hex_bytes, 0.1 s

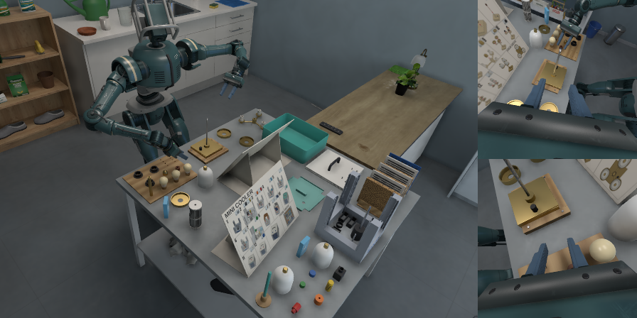R -208 1116 1367, 54 75 37, 56 1 -83, 39. L -4 905 1659, -42 64 -64, -84 0 54, 45. Base. Camera 1193, 5 63 77, 100 -8 0

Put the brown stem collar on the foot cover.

7A38447A67C682C839A55800800800800800800967800800800
